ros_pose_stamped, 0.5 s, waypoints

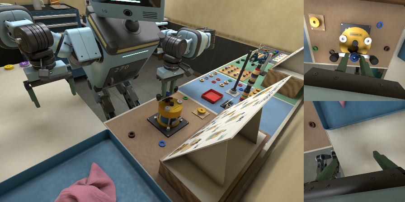R 295 -439 211, 0 0 -100, 0 -100 0, 110. L 467 -36 165, 0 0 -100, -14 -99 0, 34. Base. Camera 862 -513 577, -57 55 -61, 66 75 6
right_pose: {position: {x: 0.2947, y: -0.4391, z: 0.2109}, orientation: {x: -1.000, y: 0.000, z: -0.001, w: 0.000}}
right_gripper: {position: 0.1100}
left_pose: {position: {x: 0.4671, y: -0.0360, z: 0.1650}, orientation: {x: 0.997, y: -0.072, z: 0.001, w: 0.002}}
left_gripper: {position: 0.0336}
base: {forward: 0.0000, left: 0.0000, turn_left: 0.000}

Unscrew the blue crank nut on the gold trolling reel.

right_pose: {position: {x: 0.2942, y: -0.4382, z: 0.2113}, orientation: {x: -1.000, y: 0.000, z: -0.001, w: 0.000}}
left_pose: {position: {x: 0.4666, y: -0.0363, z: 0.1647}, orientation: {x: 0.885, y: -0.466, z: 0.000, w: 0.000}}
left_gripper: {position: 0.0148}
base: {forward: 0.0000, left: 0.0002, turn_left: 0.000}
